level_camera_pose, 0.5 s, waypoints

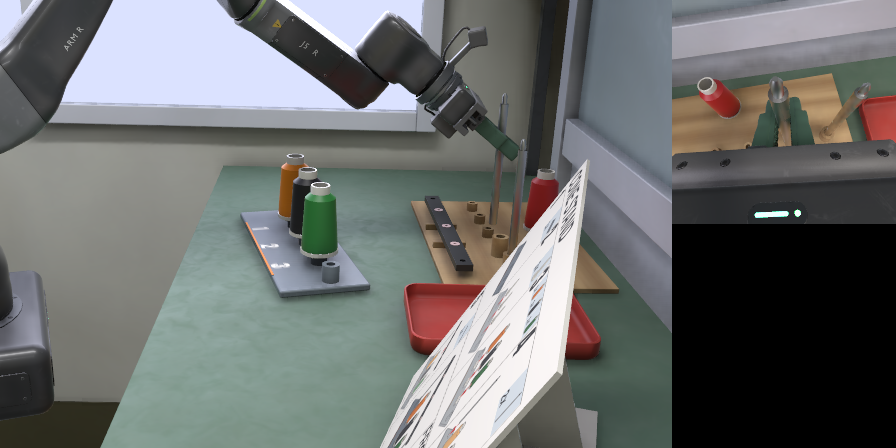R 256 288 1152, 78 63 -4, -5 0 -100, 11. Base. Camera 460, 1 33 94, 100 -3 0
R564572538578563496495500400011 B500500500

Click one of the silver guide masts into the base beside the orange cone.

R522566561577563513517500401000
